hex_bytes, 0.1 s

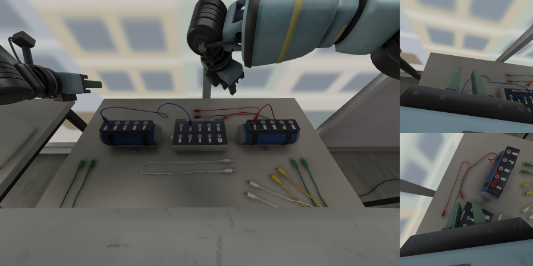R 97 271 380, 40 86 32, 61 1 -79, 25. L -347 256 381, 7 59 81, 100 0 -9, 25. Base. Head 0 54. Camera 1304, 0 81 59, 100 0 0

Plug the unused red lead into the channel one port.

7CE71B8187C370C8AAC57800800800800800800C6D800800800800800
